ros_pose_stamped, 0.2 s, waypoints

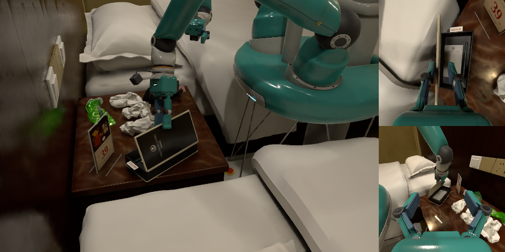R 374 -152 235, 49 87 -7, 87 -49 2, 96. L 517 134 91, 14 51 -85, 47 -79 -39, 28. Camera 629 910 608, -20 -80 -56, -97 24 0
right_pose: {position: {x: 0.3739, y: -0.1519, z: 0.2351}, orientation: {x: -0.628, y: -0.375, z: -0.593, w: 0.336}}
right_gripper: {position: 0.0960}
left_pose: {position: {x: 0.5167, y: 0.1336, z: 0.0912}, orientation: {x: -0.937, y: -0.215, z: -0.132, w: 0.240}}
left_gripper: {position: 0.0280}

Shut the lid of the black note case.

right_pose: {position: {x: 0.3741, y: -0.1519, z: 0.2351}, orientation: {x: -0.628, y: -0.376, z: -0.593, w: 0.337}}
left_pose: {position: {x: 0.5295, y: 0.1125, z: 0.0718}, orientation: {x: -0.927, y: -0.200, z: -0.113, w: 0.298}}
